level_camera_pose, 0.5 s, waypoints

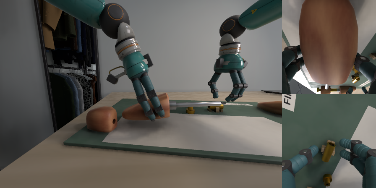R 309 77 393, -1 100 -1, 27 0 -96, 38, tips 0 -28 146, 12 27 146, -12 27 146. L 38 85 278, 43 90 -3, 10 -2 99, 74, tips 0 47 145, 12 -45 146, -12 -43 146. Base. Head 0 10. Camera 144, 0 18 98, 100 0 0
R577519348499600499527500404038t500500500i500500500m500500500 L510521320543590497510498599074t500500500i500500500m500500500 B500500500 E500500

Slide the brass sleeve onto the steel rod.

R575528348499600500526500403039i500501500 L509521320544590497510498599060t500454486i500537491m500538490
